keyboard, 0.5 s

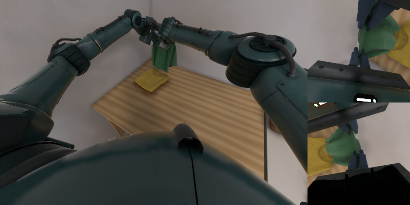R 76 252 628, 11 52 84, 39 -80 45, 7. L 19 255 675, 52 59 62, -38 81 -45, 7. Base. Head 14 53. Camera 1275, 0 79 61, 100 0 0

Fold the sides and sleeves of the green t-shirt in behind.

R> f3 w10 i1 l1 x2 L> a1 f3 w8 i1 x2
